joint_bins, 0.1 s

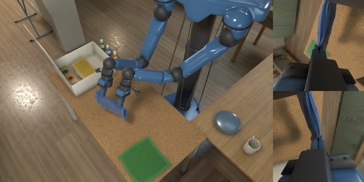R joints 13 22 107 6 -102 -100, 614 -315 276, 47 -1 -88, 88 0 47, 7. L joints -42 43 71 -18 -92 -52, 614 -172 277, 47 0 -88, -88 0 -47, 7. Torso joints 738. Base. Camera 1135 351 1408, -47 -36 -81, -58 82 -2

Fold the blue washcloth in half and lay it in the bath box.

129 128 128 129 128 127 13 127 129 127 127 128 129 12 128 128 125 127
